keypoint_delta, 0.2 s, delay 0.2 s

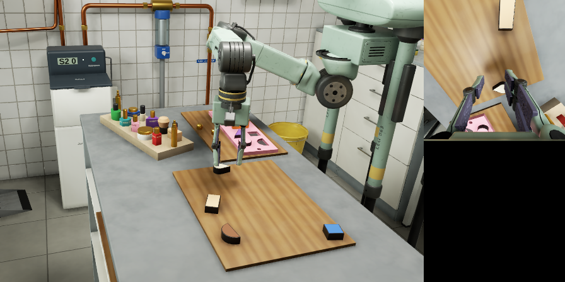R 64 468 950, 1 100 0, -100 1 10, 41. Base. Camera 545, 2 41 91, 100 -5 0

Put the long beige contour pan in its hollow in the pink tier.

R473505409499500498499499501
